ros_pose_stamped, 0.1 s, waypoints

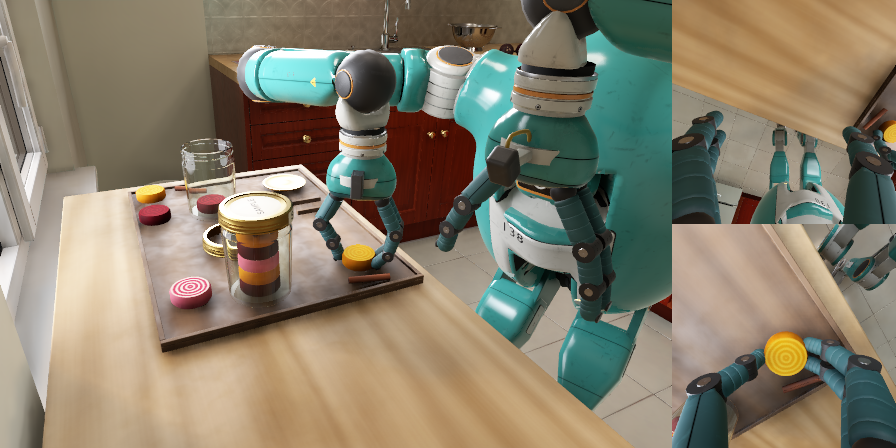R 414 -147 25, 0 0 -100, -57 82 0, 38, tips 0 -27 145, 12 28 146, -12 28 146. L 462 91 130, 0 0 -100, 0 -100 0, 126, tips 0 75 145, 12 -74 147, -12 -74 147. Base. Camera 857 243 363, -64 -63 -45, -71 71 2
right_pose: {position: {x: 0.4145, y: -0.1470, z: 0.0247}, orientation: {x: -0.296, y: 0.955, z: -0.001, w: 0.001}}
right_gripper: {position: 0.0377}
right_thumb: {thumb_x: 0.0000, thumb_y: -0.0265, thumb_z: 0.1446}
right_index: {index_x: 0.0115, index_y: 0.0282, index_z: 0.1462}
right_middle: {middle_x: -0.0115, middle_y: 0.0283, middle_z: 0.1461}
left_pose: {position: {x: 0.4624, y: 0.0914, z: 0.1296}, orientation: {x: 1.000, y: 0.000, z: 0.000, w: 0.000}}
left_gripper: {position: 0.1261}
left_thumb: {thumb_x: 0.0000, thumb_y: 0.0751, thumb_z: 0.1454}
left_index: {index_x: 0.0115, index_y: -0.0740, index_z: 0.1466}
left_middle: {middle_x: -0.0115, middle_y: -0.0740, middle_z: 0.1466}
base: {forward: 0.0000, left: 0.0000, turn_left: 0.000}

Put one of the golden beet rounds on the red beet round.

right_pose: {position: {x: 0.4150, y: -0.1514, z: 0.0438}, orientation: {x: -0.296, y: 0.955, z: -0.001, w: 0.001}}
right_gripper: {position: 0.0225}
right_thumb: {thumb_x: 0.0000, thumb_y: -0.0116, thumb_z: 0.1406}
right_index: {index_x: 0.0115, index_y: 0.0152, index_z: 0.1432}
right_middle: {middle_x: -0.0115, middle_y: 0.0153, middle_z: 0.1431}
base: {forward: -0.0004, left: -0.0002, turn_left: 0.000}
